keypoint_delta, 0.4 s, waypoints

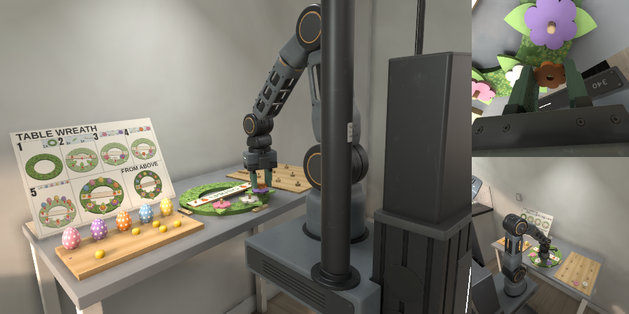R 64 292 965, 1 100 0, 97 -1 23, 35. Base. Camera 347, -1 21 98, 100 6 0

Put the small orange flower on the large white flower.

R461504465508499501489500497 B500500500
